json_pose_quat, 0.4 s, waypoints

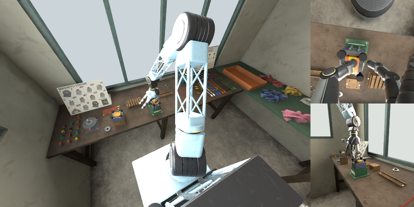R 634 -90 158, 0 0 -100, -3 100 0, 27, tips 0 -26 176, 30 125 157, 0 23 178, -30 125 157. Camera 12 174 925, 59 -27 -76, -42 -91 0
{"arm": {"position": [0.634, -0.090, 0.158], "rotation": [0.001, 0.014, -1.000, 0.000], "gripper": 0.027, "thumb": [0.000, -0.026, 0.176], "index": [0.030, 0.125, 0.157], "middle": [0.000, 0.023, 0.178], "ring": [-0.030, 0.125, 0.157]}}

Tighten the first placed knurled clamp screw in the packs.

{"arm": {"position": [0.617, -0.089, 0.152], "rotation": [-0.002, 0.357, -0.934, 0.001], "middle": [0.000, 0.024, 0.178]}}
